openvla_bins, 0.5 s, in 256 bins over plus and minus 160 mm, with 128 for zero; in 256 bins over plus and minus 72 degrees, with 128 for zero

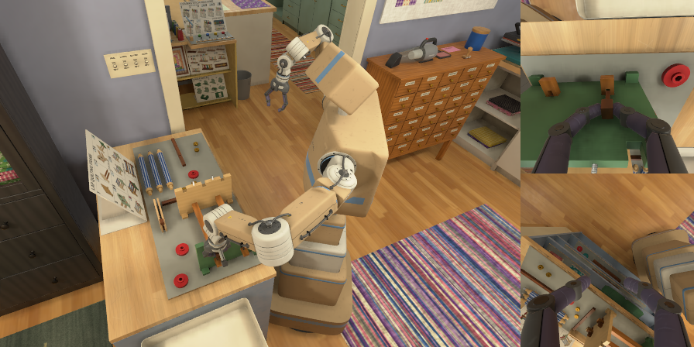R 69 -326 1499, -19 69 70, 84 48 -24, 44, tips 0 -31 146, 0 30 147. L -158 291 1133, -12 51 85, -91 29 -31, 9, tips 0 13 146, 0 -12 146. Base. Camera 1116, 3 -73 -69

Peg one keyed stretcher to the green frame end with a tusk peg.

128 128 128 128 128 128 91 128 128 128 128 128 128 127 133 135 128 128 128 0 128 128 128 128 128 128 128 128 128
